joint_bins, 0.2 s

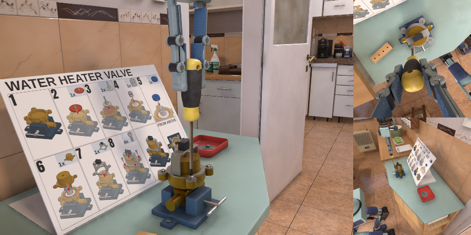R joints -15 18 23 79 -7 84 57, 445 263 1107, 0 0 -100, -32 -95 0, 31. Torso joints 284. Base. Camera 239 718 1157, 44 -87 -23, -90 -44 -3

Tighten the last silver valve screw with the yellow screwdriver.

118 127 113 128 133 128 214 41 128 128 128 128
